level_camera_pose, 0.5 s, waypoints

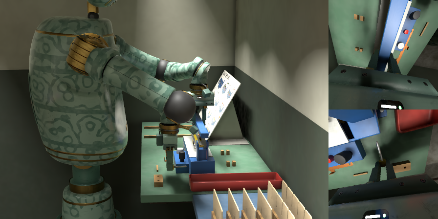R 11 559 1655, -1 100 -1, 4 -1 -100, 16. L 125 458 1847, 0 100 0, -100 0 -4, 25. Base. Camera 1425, 0 21 98, 100 1 0
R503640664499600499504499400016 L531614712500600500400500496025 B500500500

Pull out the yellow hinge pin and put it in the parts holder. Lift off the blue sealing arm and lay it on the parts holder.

R502645664499600500504500400000 L556620713500600500400500496000
